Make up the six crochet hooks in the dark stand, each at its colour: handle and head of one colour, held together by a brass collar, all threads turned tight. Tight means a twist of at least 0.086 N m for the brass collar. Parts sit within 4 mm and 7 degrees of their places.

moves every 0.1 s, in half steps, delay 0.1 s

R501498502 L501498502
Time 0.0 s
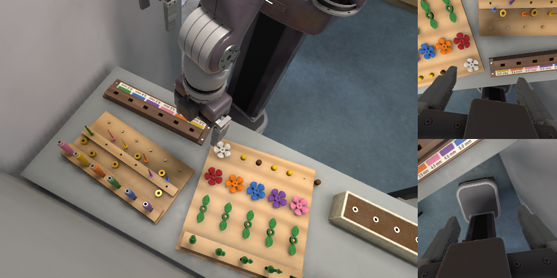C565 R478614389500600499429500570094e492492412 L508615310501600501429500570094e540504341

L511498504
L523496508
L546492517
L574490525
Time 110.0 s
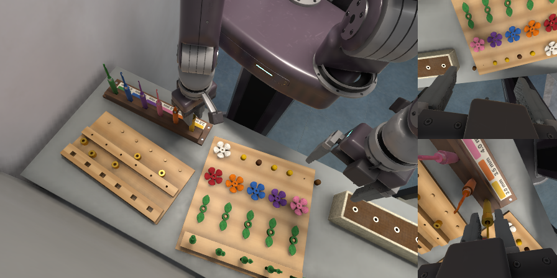C565 R505639327500600500559500581024e506515347 L573607282501600501429500570094e575484305

R500498500499376498500
R501498502500376500500
R499500503500378500500
R499500503500378500500
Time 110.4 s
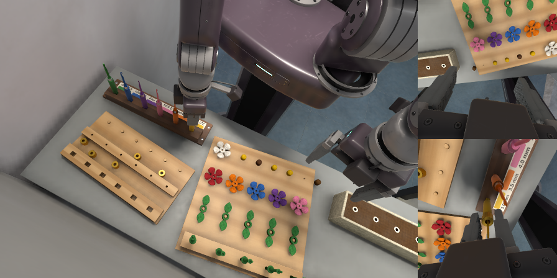C565 R505639327500600500475500597024e506515347 L573607282501600501429500570094e575484305

R499498503501376497500e500502504 Le499500498
R501498502501376497500
R500498500499378498500
R499500503500378500500
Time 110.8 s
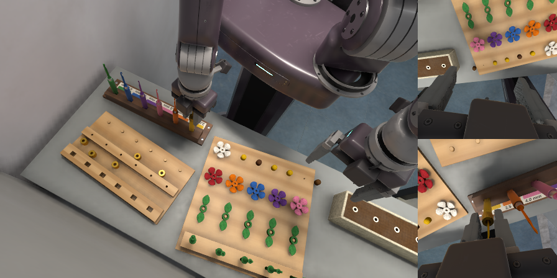C565 R505639327500600500409500542024e506515347 L573607282501600501429500570094e575484305

R499500503500378500500
R499500503500376500500
R501498502499376498500
R501498502499378498500
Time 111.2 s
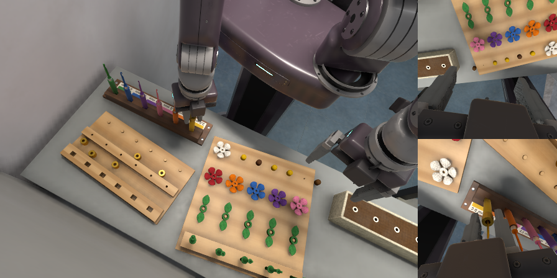C565 R505639327500600500410500455024e506515347 L573607282501600501429500570094e575484305

R499500503499378498500
R499500503500378500500
R498498501500376500500
R500498500499376498500
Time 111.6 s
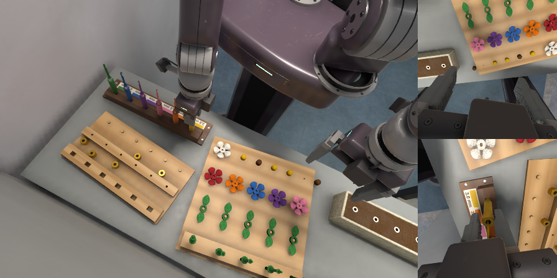C565 R505639327500600500478500403024e506515347 L573607282501600501429500570094e575484305

R499498503499378498500
R499500503499378498500
R499500503500382500500
R501498502498406501500
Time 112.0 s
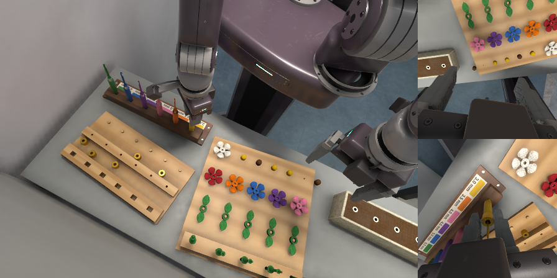C565 R505639327500600500560500420024e506515347 L573607282501600501429500570094e575484305

R501498502497438499476e501500508 Le499500498
R500498500499468498500
hold
hold
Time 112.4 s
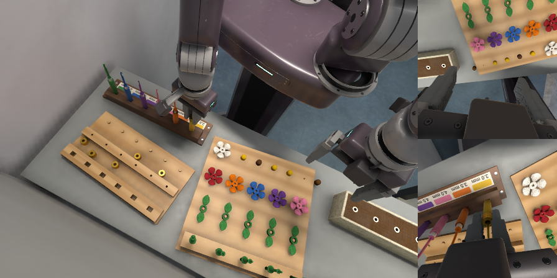C565 R505639327500600500581500442017e506515347 L573607282501600501429500570094e575484305

R499500503
hold
hold
R499500503501550502500
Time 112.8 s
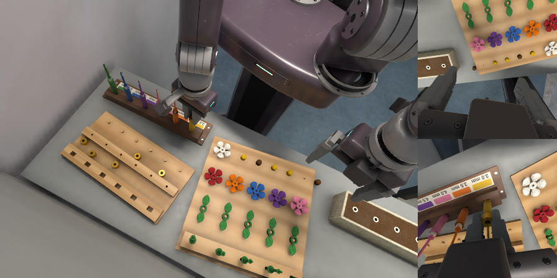C565 R505639327500600500581499441017e506515348 L573607282501600501429500570094e575484305

R499500503501598502500
R499500503501620502500
R499500503501622502500
R499500503501624502500
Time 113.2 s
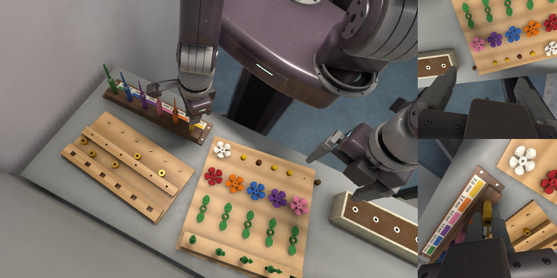C565 R505639327500600500516500401017e506515347 L573607282501600501429500570094e575484305

R499500503500622500500
R499500503500622500500
R499500503501624502500
R499500503503624501500
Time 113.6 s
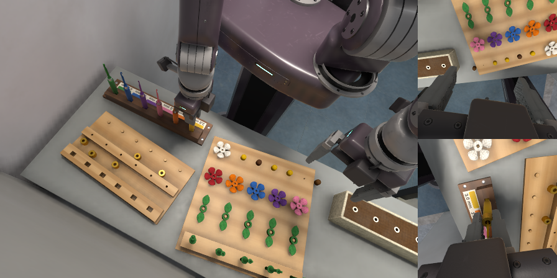C565 R505639327500600499434499425017e506515347 L573607282501600501429500570094e575484305

R499500503500622500500
R499500503500622500500
R499500503500624500500e499500503
R499500503500624500500
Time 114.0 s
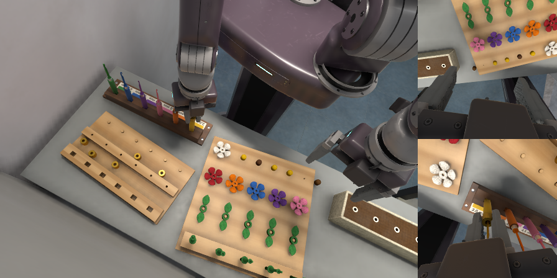C565 R505639327500600499400500504017e506515347 L573607282501600501429500570094e575484305

R501500502501624502500
R501500502501622502500
R499500503500622500500
R499500503500624500500
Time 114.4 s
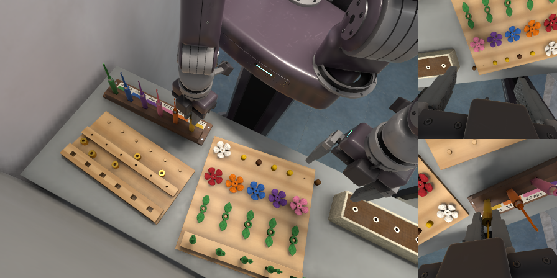C565 R505639327500600500440500580017e506515346 L573607282501600501429500570094e575484305

R499500503500624500500
R499500503501622502500
R499500503501622502500
R500500504501622502500
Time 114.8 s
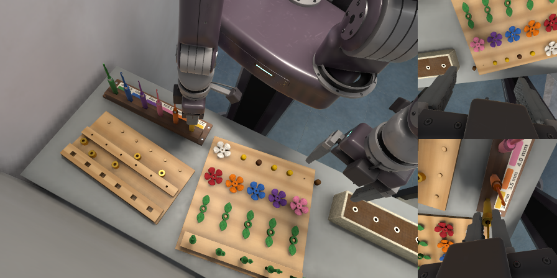C565 R505639327500600500524500597017e506515346 L573607282501600501429500570094e575484305

R500500504500624500500
R499500503500624500500e501502506 Le499500498
R501500502501618502500
R501500502501592502500
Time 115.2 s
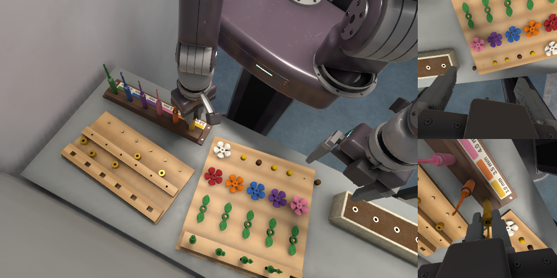C565 R505639327500600500590500544017e506515347 L573607282501600501429500570094e575484305

R501500502500562500510
R499500503500532500507
R499498503500512500500
hold
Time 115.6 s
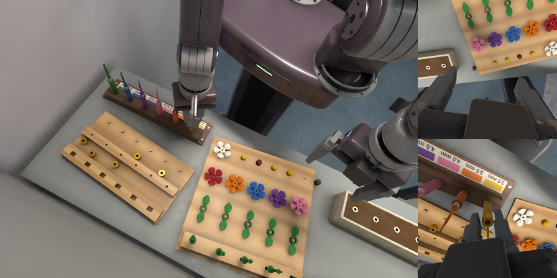C565 R505639327500600500599500516024e506515347 L573607282501600501429500570094e575484305

R500498500500492500500
R500500500500454500500
R501500502499412498500
R499500503499388498500
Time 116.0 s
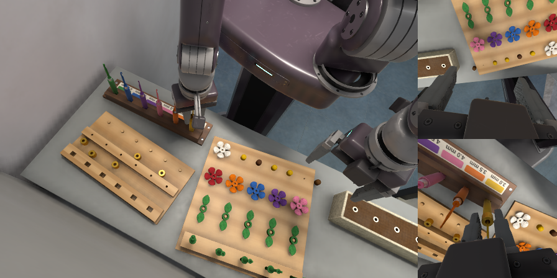C565 R505639327500600500589500546024e506515346 L573607282501600501429500570094e575484305

R499498503499384498500
R499498503500384500500
R499498503500384500500
R501500502499384498500
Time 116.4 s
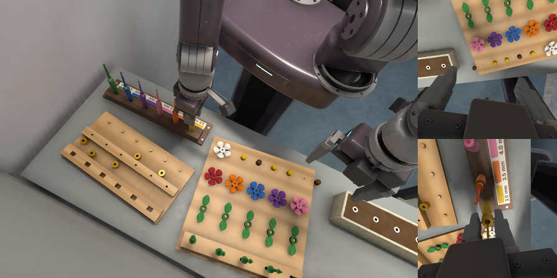C565 R505639327500600500526500597024e506515346 L573607282501600501429500570094e575484305

R501500502499386498500
R499500503500386500500
R498498501500384500500e501502506 Le499500498
R500498500502384499500
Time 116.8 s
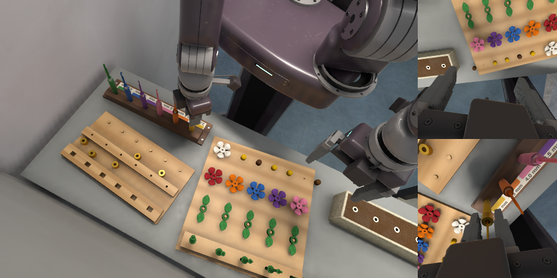C565 R505639327500600500446500584024e506515346 L573607282501600501429500570094e575484305

R501498502500384500500
R499500503499384498500
R499500503499384498500
R499498503500386500500
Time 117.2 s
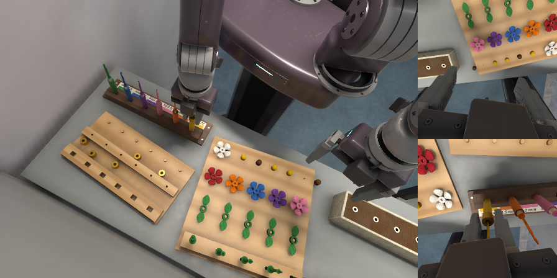C565 R505639327500600500401500516024e506515346 L573607282501600501429500570094e575484305

R501498502500386500500
R500498500500384500500e500502504 Le499500498
R499500503500388500500
R499500503500412500500
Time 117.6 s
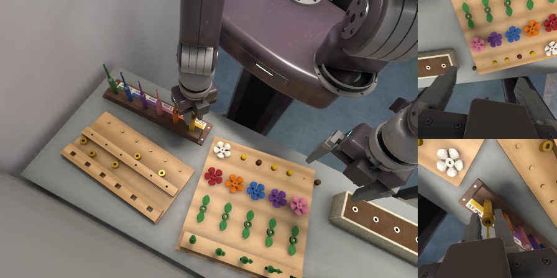C565 R505639327500600500421500439024e506515347 L573607282501600501429500570094e575484305

R499500503500440500476
R499498503500468500500
hold
hold
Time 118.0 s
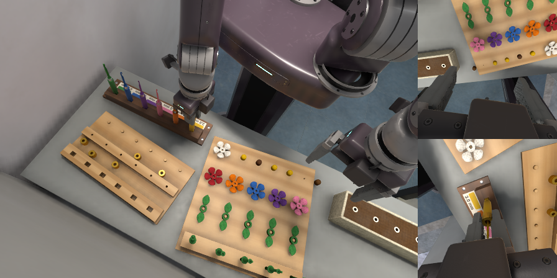C565 R505639327500600500442500419016e506515347 L573607282501600501429500570094e575484305

hold
hold
R500500500500546500500
R500500500500592500500
R501498502500614500500
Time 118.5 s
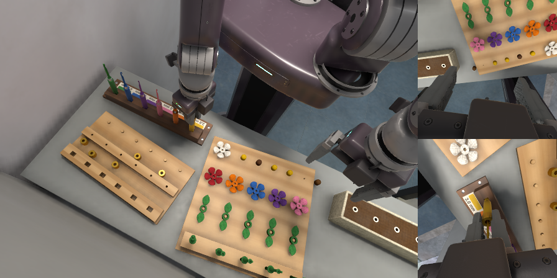C565 R505639327500600500419500441016e506515347 L573607282501600501429500570094e575484305

R499498503500616500500
R499498503500616500500
R499500503500616500500
R501500502501614502500
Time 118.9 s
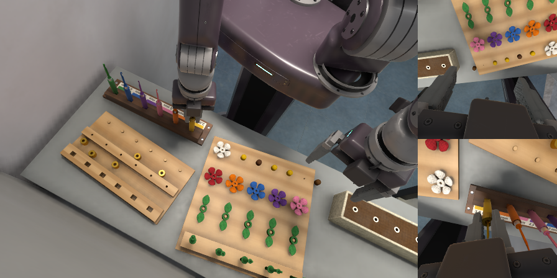C565 R505639327500600500402500521016e506515346 L573607282501600501429500570094e575484305

R501500502501616502500
R499498503501616502500
R499498503498616501500
R499498503498614501500e501502506
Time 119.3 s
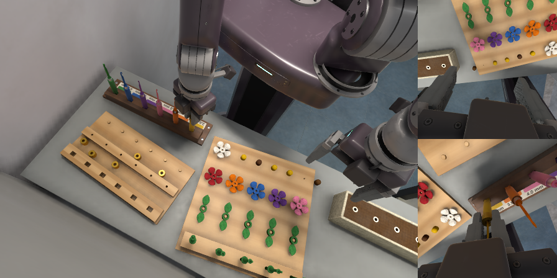C565 R505639327500600500450500586016e506515346 L573607282501600501429500570094e575484305

R499500503501614502500
R499500503501616502500
R499498503501616502500
R499498503500616500500
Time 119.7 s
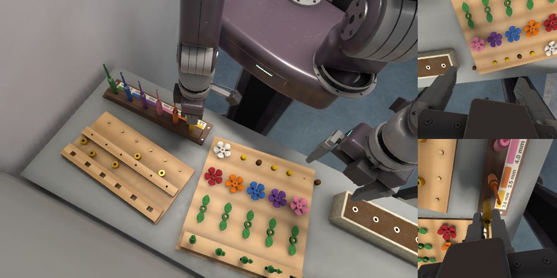C565 R505639327500600500529500596016e506515346 L573607282501600501429500570094e575484306

R499498503500612500500
R499500503500590500500
R499500503501562502500
R499500503500534500500
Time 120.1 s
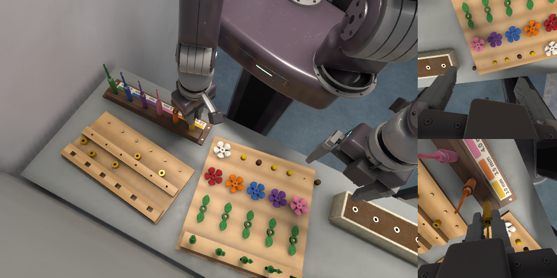C565 R505639327500600500580500560016e506515346 L573607282501600501429500570094e575484306

R499500503500514500500
hold
hold
R501500502500548500500
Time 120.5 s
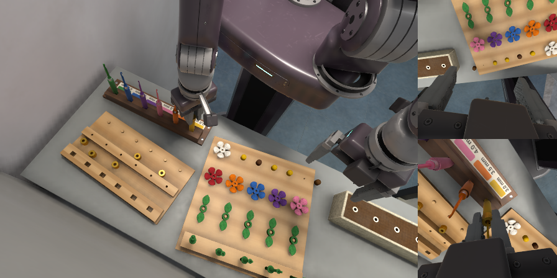C565 R505639327500600500583500555016e506515346 L573607282501600501429500570094e575484306

R501500502500588500500e502502504 Le499500498
R499498503500570500500
R499498503500530500500
hold
